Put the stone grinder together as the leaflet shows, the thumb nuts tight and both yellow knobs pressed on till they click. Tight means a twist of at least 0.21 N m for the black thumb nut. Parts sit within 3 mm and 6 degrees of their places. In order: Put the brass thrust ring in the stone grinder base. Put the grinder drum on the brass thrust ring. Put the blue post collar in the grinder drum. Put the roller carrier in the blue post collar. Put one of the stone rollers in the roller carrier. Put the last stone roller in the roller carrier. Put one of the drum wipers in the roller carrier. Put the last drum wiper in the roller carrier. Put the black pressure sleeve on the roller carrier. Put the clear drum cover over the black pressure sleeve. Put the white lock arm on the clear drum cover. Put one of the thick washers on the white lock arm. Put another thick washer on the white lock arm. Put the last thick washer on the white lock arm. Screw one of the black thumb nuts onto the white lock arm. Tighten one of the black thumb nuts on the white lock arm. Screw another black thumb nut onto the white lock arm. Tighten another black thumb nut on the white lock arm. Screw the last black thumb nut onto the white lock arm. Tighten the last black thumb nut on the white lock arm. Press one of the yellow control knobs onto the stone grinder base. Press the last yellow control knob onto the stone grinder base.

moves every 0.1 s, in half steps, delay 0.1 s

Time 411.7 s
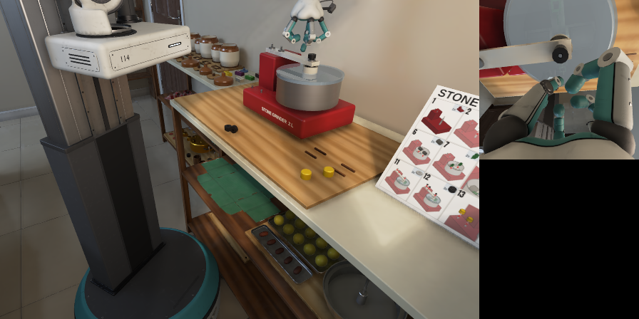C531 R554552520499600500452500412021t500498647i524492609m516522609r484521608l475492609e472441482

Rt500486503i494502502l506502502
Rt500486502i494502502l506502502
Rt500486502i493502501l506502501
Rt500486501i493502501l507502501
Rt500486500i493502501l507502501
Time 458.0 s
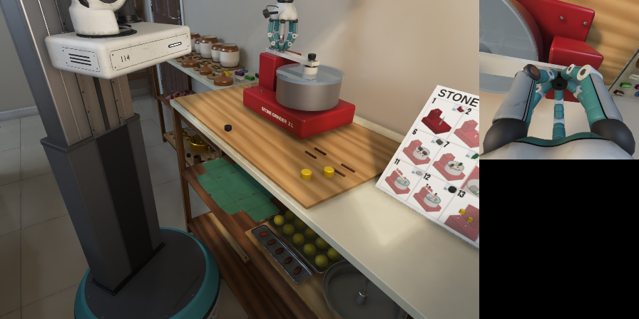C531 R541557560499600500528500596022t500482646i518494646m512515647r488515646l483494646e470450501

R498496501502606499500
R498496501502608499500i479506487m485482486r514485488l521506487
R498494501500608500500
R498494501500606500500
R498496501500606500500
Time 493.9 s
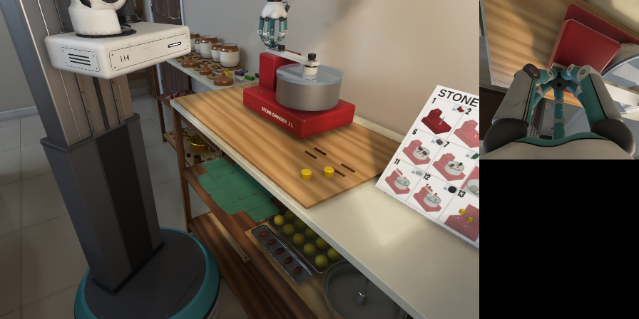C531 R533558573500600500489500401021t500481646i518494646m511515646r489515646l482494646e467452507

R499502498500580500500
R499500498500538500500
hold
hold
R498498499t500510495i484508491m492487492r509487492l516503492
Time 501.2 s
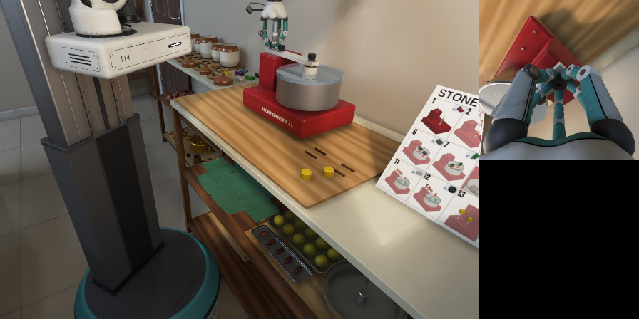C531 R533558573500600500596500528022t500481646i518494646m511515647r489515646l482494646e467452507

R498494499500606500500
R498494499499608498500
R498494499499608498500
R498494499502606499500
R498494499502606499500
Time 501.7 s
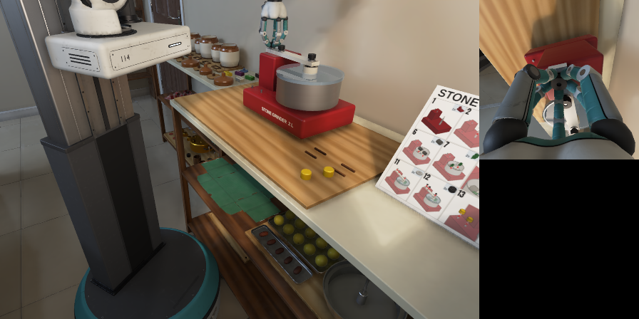C531 R533558573500600499576499435022t500481646i518494646m511515647r489515646l482494646e467452507

R498494499500606500500
R498494499500606500500
R498494499500608500500
R498494499500608500500i481507488m486481486r513483487l522504486
R498494499499594498500
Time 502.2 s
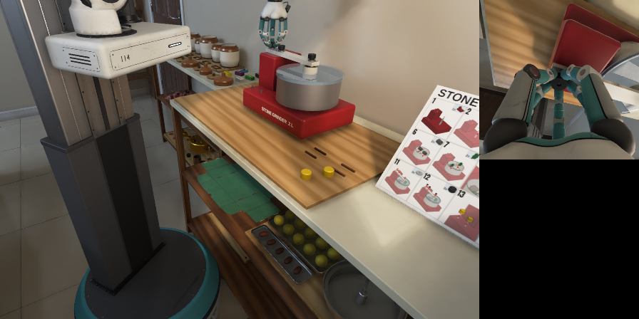C531 R533558573499600500487500401022t500481646i518494646m511516647r489515646l482494646e467452507

R498494499499554498500
hold
hold
hold
hold
hold
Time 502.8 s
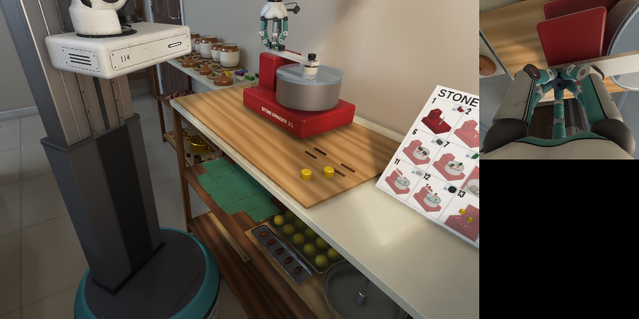C531 R533558573500600500446500416022t500481646i518494646m511515647r489515646l482494646e467452507

R499490498
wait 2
R498492499t500510495i487504493m490487492r509488492l515502492
Rt500502499i497501498m498497498r502497498l504501498
Rt500499500i501500500m500501500r500501500l499500500
hold
R498496499500498500500t500500499m500500499r500500499
R498498499500490500500t500499499i501500499m500500499r500500499l500499499
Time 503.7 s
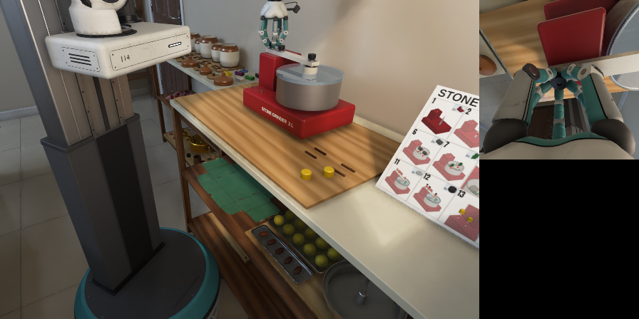C531 R533557573500600500446500416026t500479647i519494647m512517647r487517647l480494647e467452507

R498500499500456500500t500496499i503499499m502502499r498502499l497499499
R498498499500416500500t500493500i507497499m505506499r496506499l493498499
R497498497500398500500t500495501i506498501m504505500r496506500
R497500497500394500500t500497501r498504501l496499501
R497500497500394500500m500501501r500501501
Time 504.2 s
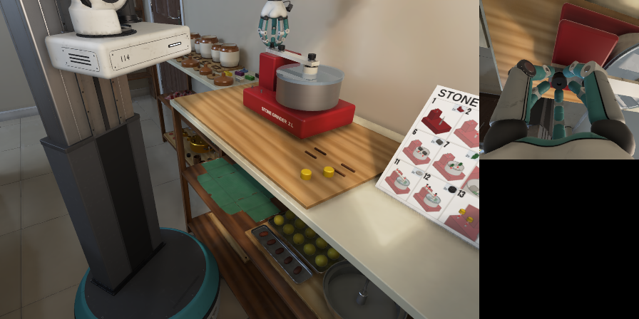C531 R533557573500600500495500400037t500473646i525492646m516522646r484521646l475492646e466452507

R498498499500394500500
R499498498500394500500
R499498498500392500500
R498498499500392500500
R498498499500394500500
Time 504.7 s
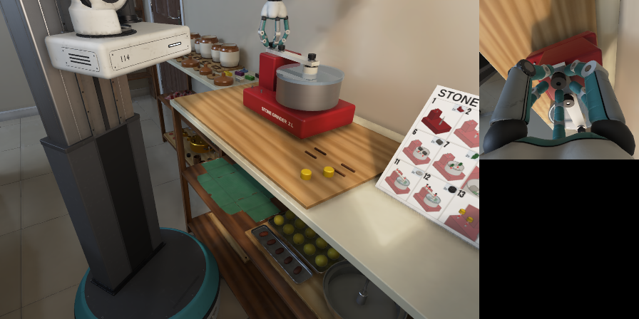C531 R533557573500600500581500442039t500473647i526492647m516523647r484522647l473491647e467452507

R498498499500394500500
R497498497500394500500
R497498497500394500500
R499496498500394500500
R499496498500394500500
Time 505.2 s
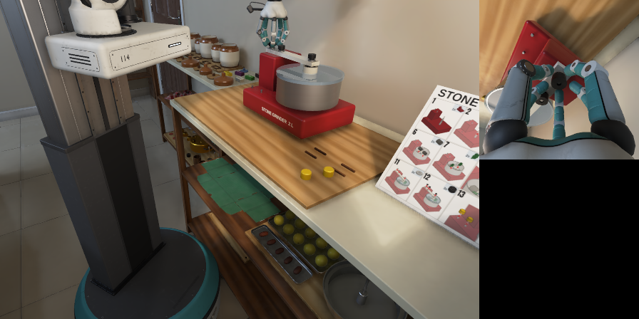C531 R533557573500600500593500536039t500473647i526492647m516523647r484522647l473491647e466451507

R498498499500394500500
R498498499500394500500
R498498499500394500500
R498498499500394500500
R498498499499392498500
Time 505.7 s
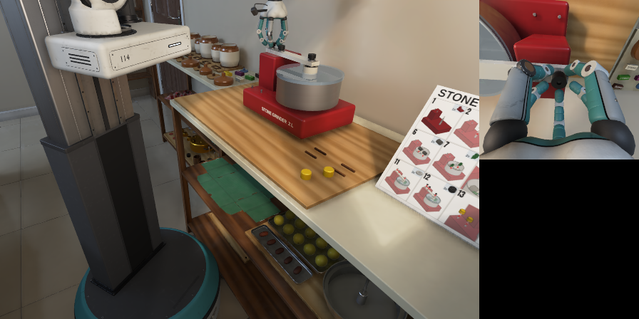C531 R533557573500600500521500598039t500473647i526492647m516523647r484522647l473491647e467452507

R498498499499392498500
R497498497500394500500
R498498499500394500500
R499498498500394500500
R498498499500394500500
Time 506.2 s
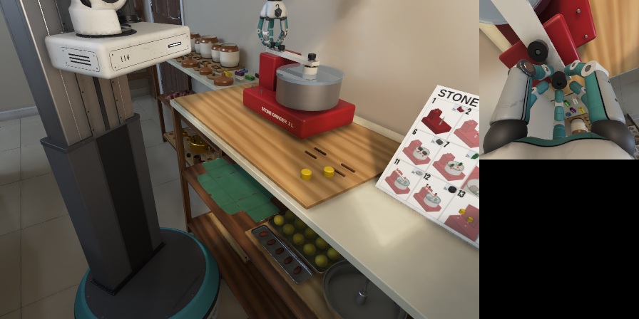C531 R533557573500600500429500571039t500473647i526492647m516523647r484522647l473491647e467452507

R497498497500394500500
R498498499500394500500
R498498499500394500500
R498498499500394500500
R497498497502420499500
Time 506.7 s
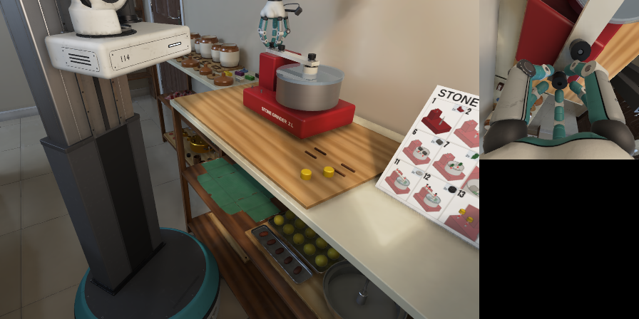C531 R533557573500600500402500479039t500473647i526492647m516523647r484522647l473491647e467452507

R498498499502464499500
R499498498500492500500
hold
Rt500501500i499500500m499498500r500499500l501500500
Rt500504500i496501500m497496500r502496500l504501500
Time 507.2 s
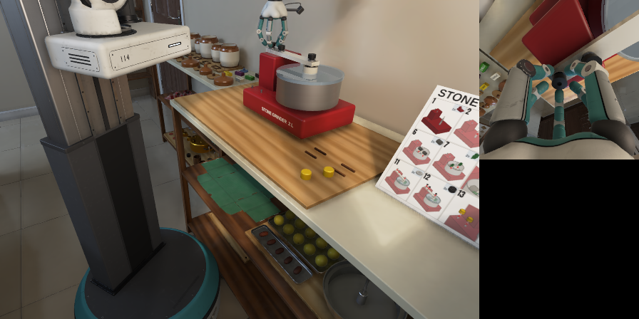C531 R533557573500600500416500446039t500473647i526492647m516523647r484522647l473491647e467452507

Rt500507500i493502500m496493500r504494500l507502500
Rt500505500i491503500l510503500
Rt500505500i495502500m496494500r504495500l506502500
Rt500505500i495502500m499498499r504495500l505502500
Rt500504498i494502496m495494496r504495496l506502496
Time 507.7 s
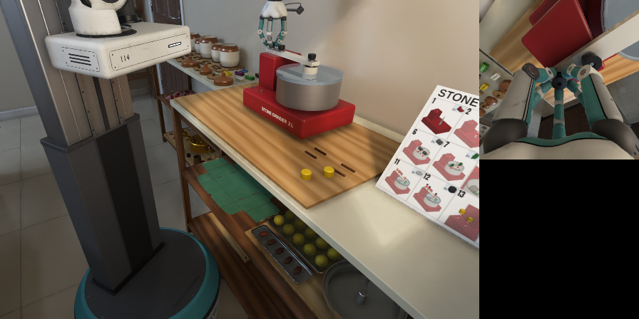C531 R533557573500600500416500446026t500479647i519494647m512517648r487517647l481494648e467452507

Rt500509494i485505491m490487490r509488491l515505491
Rt500514491i478507486m485481486r514482486l522507486
R498496499500528500500i479507486m486481486r514482486l522507486
R498496499500570500500
R498496499500598500500
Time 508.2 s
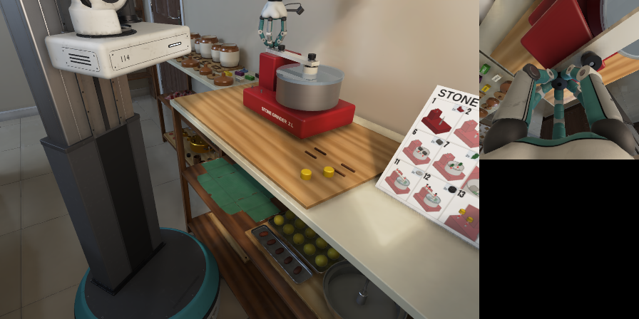C531 R533557573499600500412499453022t500482646i517494646m512515646r488516646l482494646e467452507

R498496499499606498500m485482486
R498496499499606498500
R498494499500606500500
R498494499502608499500
R498496499500608500500m484483487r512482488l522505487
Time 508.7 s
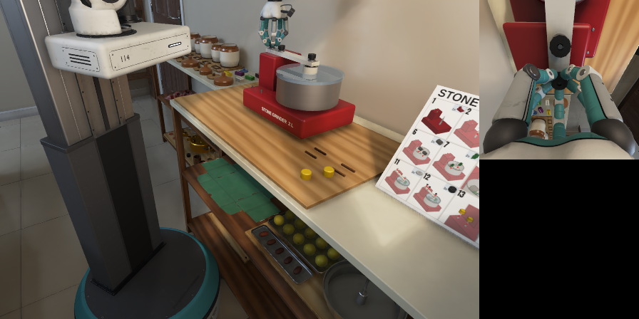C531 R533557573500600500411500545022t500481646i517494646m512515646r489516646l482495646e467452507

R498494499500606500500
R498494501500606500500
R498494501500606500500
R498494499500608500500
R499494498500608500500
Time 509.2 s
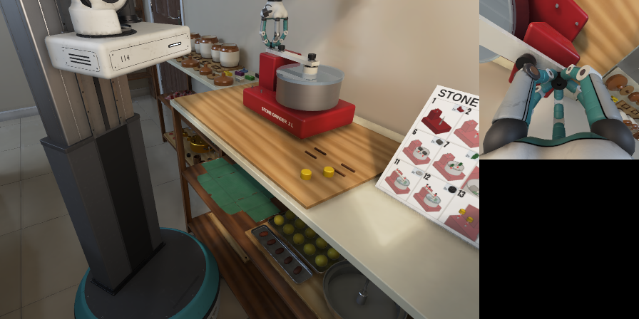C531 R533557573500600500489500599022t500481646i518494646m512515646r488515646l483494646e467452507

R499494498499606498500
R499494498499606498500
R498494499500606500500
R499494498502608499500t500514492i479508487m485484487r514484487l521507486
R499494498502608499500
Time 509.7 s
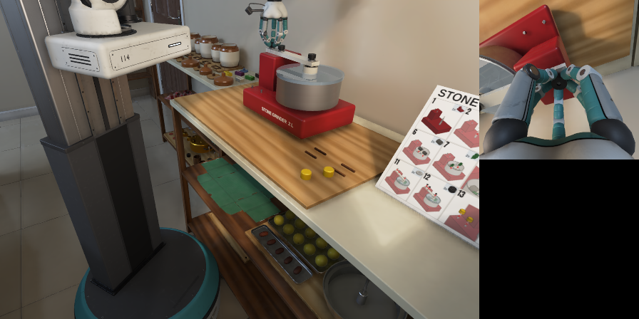C531 R533557573500600500577500564022t500481646i517494646m511515646r488515646l482494646e467452507

R499494498500606500500
R499494498500606500500
R499494498500606500500
R499494498500608500500
R499494498500608500500
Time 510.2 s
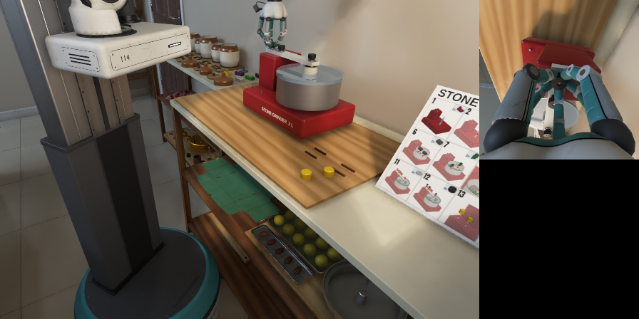C531 R533557573500600500595500470022t500481646i517494646m512515646r488515646l482494646e467452507

R499494498499606498500
R499494498499606498500
R499494498500606500500
R499494498502608499500
R498494499500608500500
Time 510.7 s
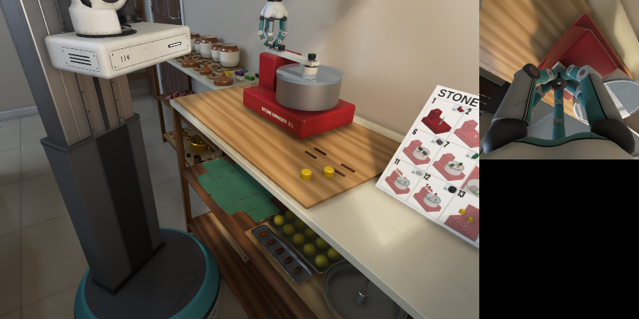C531 R533557573500600500527500404022t500481646i517494646m511515646r488515646l482494646e467452507

R498494499500606500500
R498494499500594500500
R498494499499554498500t500514492l522505486
hold
R498494499500502500500
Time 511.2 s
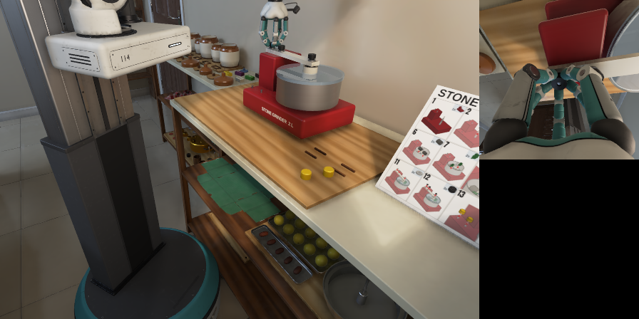C531 R533558573500600500447500415022t500481646i517494646m511515646r488515646l482494646e467452507

hold
hold
Rt500511494i483506490m487487490r511486490l518505490
R498496499t500504498i493502497m495495497r504494497l507502497
Rt500499500i501500500m501500500r500501500l499500500
R498496499500498500500
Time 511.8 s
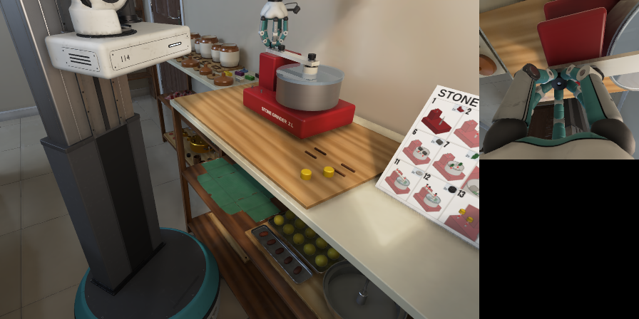C531 R533557573500600500446500416023t500481646i518494646m512516647r488516646l482494647e467452507

Rm500500499r500500499
R497498497500492500500t500499499i500500499m500500499r500500499l500500499
R497498497500456500500t500497499i502499499m501502499r499501499l498499499
R497498497500416500500t500493500i507497500m504506500r497505500l493497500
R498498499500396500500t500494501i507497500m503505500r497506500l493498500
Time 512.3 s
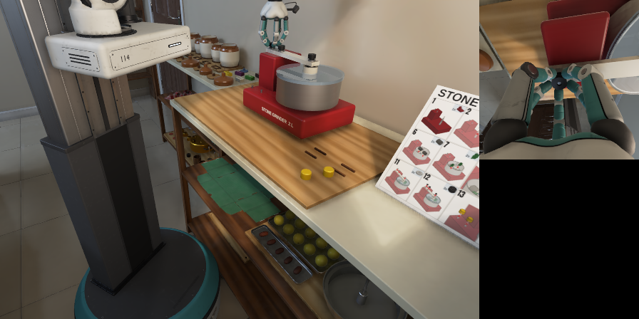C531 R533557573500600500459500409028t500479645i520494646m513517646r486517646l480493646e467452507

R498498499500394500500i505498500r498504500l495499500
R498498499500394500500i502500500l498500500
R498498499500394500500
R498498499500394500500
R497498497500394500500
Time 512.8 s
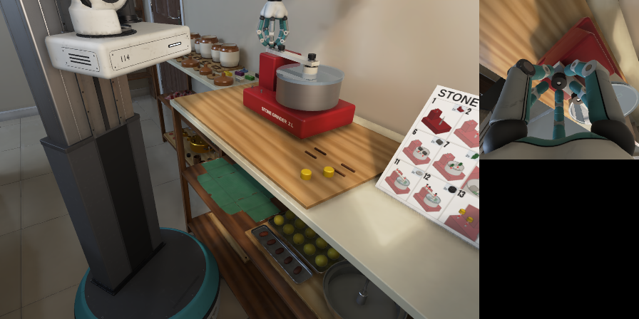C531 R533557573500600499552499415039t500473646i526492646m516522646r484522646l474492646e467452507

R499498496501392502500
R499498498501392502500
R498498499500394500500
R498498499500394500500
R498498499500394500500
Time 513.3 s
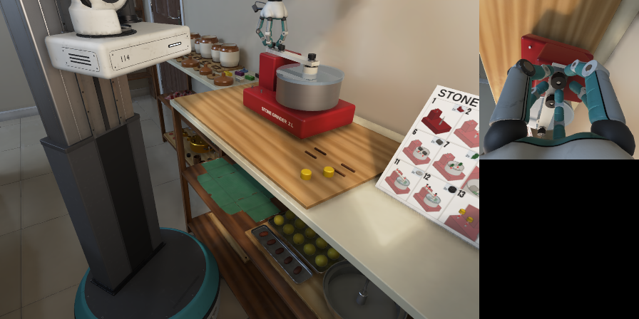C531 R533557573500600499600500498039t500473646i526492646m516522646r484522646l474492646e467452507

R498498499500394500500
R498498499500394500500
R498498499500394500500
R499498498500394500500
R499498498500394500500
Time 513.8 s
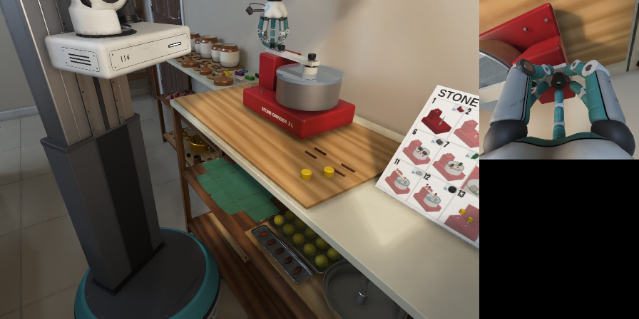C531 R533557573500600500557500582039t500473646i526492646m516522646r484522646l474492646e467452507

R497498497500394500500
R497498497500392500500
R498498499500392500500
R498498499500394500500
R498498499500394500500
